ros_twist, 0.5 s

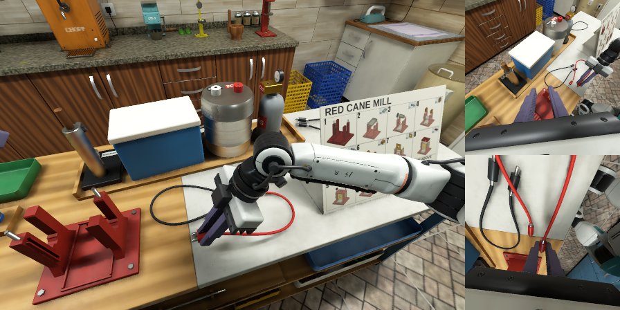R 361 37 71, -10 50 -86, -98 -21 -1, 17. L 413 328 340, 45 -40 -80, -49 -86 15, 32. Base. Head -5 44. Camera 152 -7 525, 72 -6 -70, -9 -100 0

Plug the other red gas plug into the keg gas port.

right_twist: {linear: {x: 0.001, y: -0.018, z: 0.007}, angular: {x: 0.00, y: -0.04, z: 0.00}}
right_gripper: {position: 0.000}
left_twist: {linear: {x: -0.020, y: -0.040, z: -0.044}, angular: {x: -0.29, y: -0.07, z: -0.17}}
left_gripper: {position: 0.032}
cmd_vel: {linear: {x: 0.000, y: 0.000}, angular: {z: 0.000}}
head: {pan: 0.00, tilt: 0.00}
